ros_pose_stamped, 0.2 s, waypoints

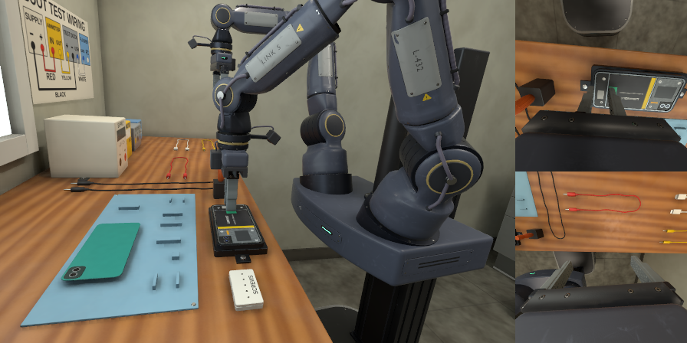R 362 -361 1069, 0 0 -100, 0 -100 0, 110. L 408 21 852, 0 0 -100, 11 99 0, 26. Camera 550 571 1085, -33 -90 -27, -94 32 7
right_pose: {position: {x: 0.3620, y: -0.3611, z: 1.0695}, orientation: {x: -1.000, y: 0.000, z: 0.001, w: 0.000}}
right_gripper: {position: 0.1100}
left_pose: {position: {x: 0.4077, y: 0.0208, z: 0.8519}, orientation: {x: -0.055, y: -0.998, z: 0.000, w: 0.000}}
left_gripper: {position: 0.0260}

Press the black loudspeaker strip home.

right_pose: {position: {x: 0.3620, y: -0.3610, z: 1.0695}, orientation: {x: -1.000, y: 0.000, z: 0.001, w: 0.000}}
left_pose: {position: {x: 0.4079, y: 0.0204, z: 0.8538}, orientation: {x: -0.055, y: -0.998, z: 0.000, w: 0.000}}
left_gripper: {position: 0.0350}
